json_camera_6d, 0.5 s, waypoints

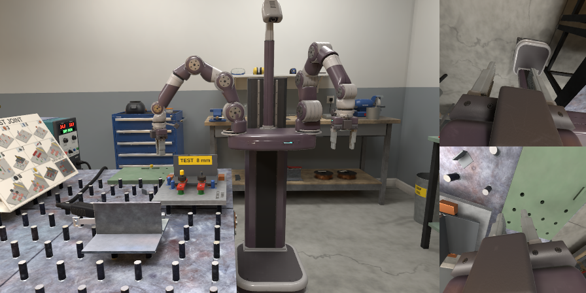R -299 30 1510, 2 98 18, -50 -15 85, 32. L 515 -2 1249, 1 98 20, -100 0 6, 65. Base. Camera 481, -2 -98 -19
{"right": {"position": [-0.299, 0.030, 1.510], "rotation": [-0.868, 0.106, -0.485, -0.496, -0.152, 0.855], "gripper": 0.032}, "left": {"position": [0.515, -0.002, 1.249], "rotation": [-0.063, 0.204, -0.977, -0.998, -0.002, 0.064], "gripper": 0.065}, "base": [0.000, 0.000, 0.000]}

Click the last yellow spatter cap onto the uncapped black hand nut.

{"right": {"position": [-0.376, 0.059, 1.688], "rotation": [-0.536, 0.172, -0.826, -0.844, -0.098, 0.527], "gripper": 0.032}, "left": {"position": [0.515, -0.002, 1.250], "rotation": [-0.063, 0.204, -0.977, -0.998, -0.001, 0.064], "gripper": 0.065}, "base": [0.000, 0.000, 0.000]}
